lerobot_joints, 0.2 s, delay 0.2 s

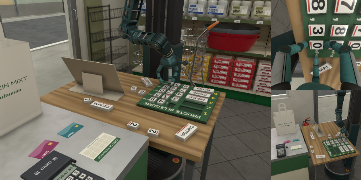R joints -79 -29 122 40 -88 98, 37 152 30, 0 1 -100, 95 -31 0, 57, tips 0 -36 153, 31 18 153, -33 19 152. Torso joints 811. Base. Camera 1018 752 500, -69 -59 -42, -65 76 0
{"j1.pos": -79.0, "j2.pos": -28.5, "j3.pos": 122.2, "j4.pos": 39.8, "j5.pos": -87.8, "j6.pos": 97.7, "grip.pos": 38, "thumb_x.pos": 0.0, "thumb_y.pos": -36.0, "thumb_z.pos": 152.6, "index_x.pos": 30.5, "index_y.pos": 17.6, "index_z.pos": 152.5, "middle_x.pos": -33.5, "middle_y.pos": 19.3, "middle_z.pos": 152.4, "t1.pos": 811.2, "forward.pos": 0.0, "left.pos": 0.0, "turn_left.pos": 0.0}

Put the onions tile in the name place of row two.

{"j1.pos": -80.6, "j2.pos": -28.9, "j3.pos": 125.7, "j4.pos": 39.4, "j5.pos": -88.9, "j6.pos": 101.6, "grip.pos": 38, "thumb_x.pos": 0.0, "thumb_y.pos": -36.1, "thumb_z.pos": 152.5, "index_x.pos": 32.9, "index_y.pos": 18.4, "index_z.pos": 153.1, "middle_x.pos": -31.9, "middle_y.pos": 18.3, "middle_z.pos": 152.4, "t1.pos": 811.2, "forward.pos": 0.0, "left.pos": 0.0, "turn_left.pos": 0.0}
